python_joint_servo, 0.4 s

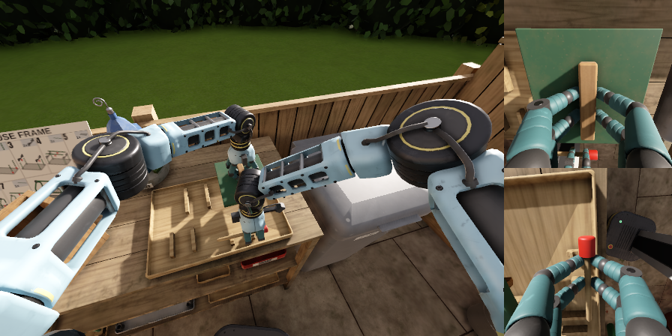R joints 103 1 -127 95 -78 53 68, 395 25 85, 0 0 -100, -96 -29 0, 5, tips 18 -11 130, 19 10 131, -19 10 131, -19 -10 131. L joints 85 10 -98 53 -89 79 -26, 585 71 134, 0 0 -100, 35 -94 0, 15, tips 19 15 130, 19 -16 130, -19 -16 130, -19 16 130. Torso joints 812. Base. Head 4 47. Camera 136 5 651, 68 5 -73, 7 -100 0
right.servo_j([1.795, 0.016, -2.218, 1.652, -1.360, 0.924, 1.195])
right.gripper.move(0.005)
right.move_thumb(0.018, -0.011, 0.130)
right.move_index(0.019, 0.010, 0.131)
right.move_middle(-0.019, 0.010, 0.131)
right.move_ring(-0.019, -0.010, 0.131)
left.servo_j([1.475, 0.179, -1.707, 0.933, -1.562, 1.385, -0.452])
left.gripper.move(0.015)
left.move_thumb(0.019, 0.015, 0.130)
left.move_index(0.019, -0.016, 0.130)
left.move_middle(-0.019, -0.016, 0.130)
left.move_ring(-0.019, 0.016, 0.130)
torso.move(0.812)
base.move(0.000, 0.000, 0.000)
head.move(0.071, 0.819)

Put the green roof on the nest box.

right.servo_j([2.092, 0.132, -2.083, 1.916, -1.169, 1.029, 1.841])
right.gripper.move(0.000)
right.move_thumb(0.018, -0.004, 0.127)
right.move_index(0.019, -0.002, 0.126)
right.move_middle(-0.019, -0.002, 0.125)
right.move_ring(-0.019, 0.005, 0.125)
left.servo_j([1.608, 0.516, -1.669, 1.272, -1.523, 1.508, -0.598])
left.gripper.move(0.001)
left.move_thumb(0.019, -0.006, 0.119)
left.move_index(0.019, 0.016, 0.111)
left.move_middle(-0.019, 0.016, 0.111)
left.move_ring(-0.019, -0.016, 0.111)
